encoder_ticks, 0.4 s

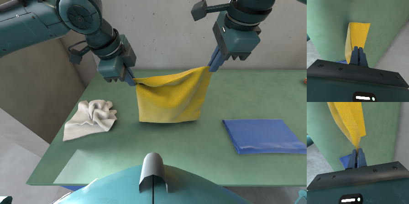R joints 110 46 -77 113 97 -102 -21, 429 -174 1114, 31 -1 -95, 95 -1 31, 5. L joints 101 38 -78 117 91 -85 162, 426 68 1063, 31 -24 -92, 94 -10 34, 3. Torso joints 355. Base. Head 0 45. Camera 110 0 1285, 71 0 -71, 0 -100 0
3294,2569,1167,3339,3147,882,1809,5,3200,2479,1159,3376,3084,1076,3896,3,355,0,0,2048,2047,2561

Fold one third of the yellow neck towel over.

3261,2601,1166,3427,3171,892,1868,7,3164,2498,1149,3452,3083,1088,3949,0,355,0,0,2048,2047,2560
